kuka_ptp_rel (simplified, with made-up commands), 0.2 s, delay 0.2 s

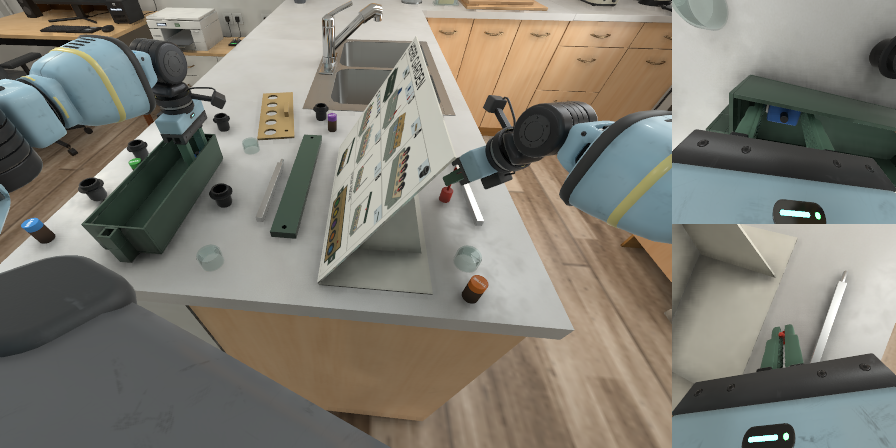R joints 113 9 -92 55 96 -52 -9, 697 24 976, 35 47 -81, 80 -60 -1, 5. L joints 115 61 -93 57 92 -89 -73, 550 574 951, 0 -1 -100, -94 -35 1, 50. Torso joints 432. Base. Head 26 47. Camera 172 35 1342, 61 30 -73, 43 -90 0

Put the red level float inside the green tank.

R: PTP_REL {A1 2.79, A2 7.39, A3 -0.86, A4 14.19, A5 -2.86, A6 -0.39, A7 8.43}
R: GRIP(0.0)
L: PTP_REL {A1 4.69, A2 -1.09, A3 -1.16, A4 0.58, A5 0.64, A6 -3.57, A7 2.20}
